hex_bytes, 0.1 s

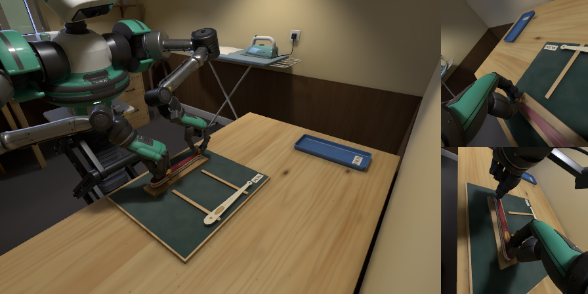R -189 444 580, 0 100 0, 98 0 19, 0, tips 15 41 124, 24 50 125, 6 50 125, -10 41 60, -21 40 55. L -79 442 714, 2 100 -1, -89 1 -45, 9, tips 15 -34 124, 23 -59 125, 6 -58 125, -10 -43 56, -22 -42 50. Base. Camera 508, 0 52 85, 100 1 0

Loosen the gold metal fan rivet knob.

800800800800800800FFF8008008008008008008008008008008008008008008007FD7FC8008087F95E0FFF7FD811806800800800800800800800800800800800800800800800
